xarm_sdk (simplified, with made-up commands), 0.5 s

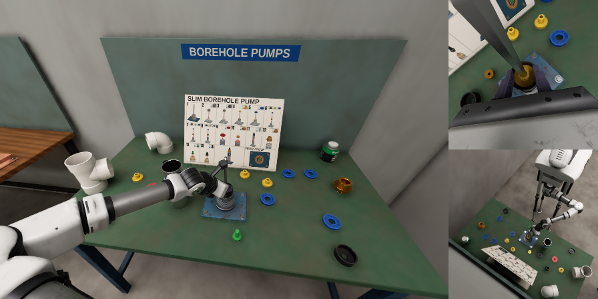R 724 45 125, 60 -38 -70, -55 -84 -1, 40. Base. Head 5 36. Camera 257 8 647, 80 7 -59, 9 -100 0
arm.set_servo_cartesian([724.4, 45.5, 124.5, -179.5, -45.3, -33.4])
arm.set_gripper_position(307)
base.move(0.0, 0.0, 0.0)
head.move(5.1, 36.1)

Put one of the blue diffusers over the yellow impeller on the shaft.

arm.set_servo_cartesian([691.6, 56.9, 146.4, -179.5, -45.3, -33.6])
base.move(-0.2, 0.1, 0.0)
